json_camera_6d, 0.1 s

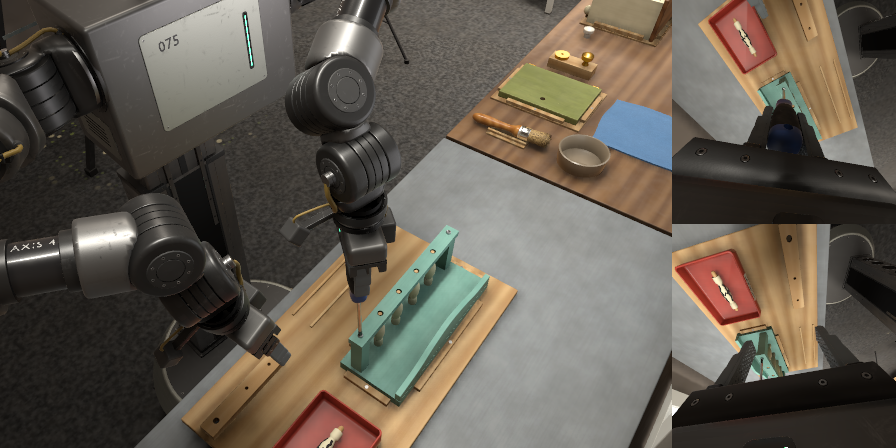R -111 161 832, 21 46 86, -79 -44 42, 84. L 31 72 814, 3 68 73, -19 -72 67, 32. Base. Camera 925, -2 -67 -74
{"right": {"position": [-0.111, 0.161, 0.832], "rotation": [-0.576, 0.772, -0.271, -0.791, -0.442, 0.423], "gripper": 0.084}, "left": {"position": [0.031, 0.072, 0.814], "rotation": [-0.981, 0.161, -0.110, -0.193, -0.717, 0.670], "gripper": 0.032}, "base": [0.000, 0.000, 0.000]}

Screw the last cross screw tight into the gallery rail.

{"right": {"position": [-0.110, 0.162, 0.832], "rotation": [-0.576, 0.772, -0.270, -0.791, -0.442, 0.422], "gripper": 0.084}, "left": {"position": [0.031, 0.073, 0.818], "rotation": [-0.966, -0.177, 0.186, 0.256, -0.713, 0.653], "gripper": 0.000}, "base": [0.000, 0.000, 0.000]}
